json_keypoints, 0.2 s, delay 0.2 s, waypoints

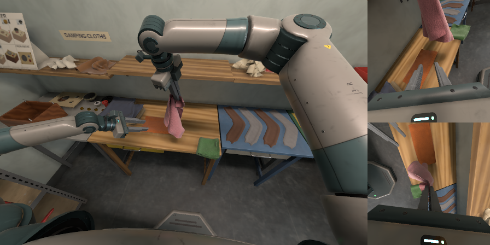R 587 84 1156, 30 -17 -94, 86 -37 34, 4. L 559 274 967, 55 -55 -63, -82 -52 -25, 39. Base. Camera 134 11 1486, 67 6 -74, 10 -100 0
{"right": {"points": [551.1, 104.0, 1268.6, 576.7, 88.1, 1151.9, 597.3, 79.4, 1160.0]}, "left": {"points": [493.3, 340.7, 1042.3, 534.6, 258.7, 959.5, 583.1, 289.6, 974.3]}, "base": [0.0, 0.0, 0.000]}

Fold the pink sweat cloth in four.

{"right": {"points": [571.6, 117.1, 1243.7, 575.3, 85.3, 1127.6, 592.5, 74.4, 1133.0]}, "left": {"points": [492.5, 340.5, 1042.4, 534.0, 258.7, 959.7, 581.9, 289.3, 974.3]}, "base": [-0.4, 0.0, 0.000]}
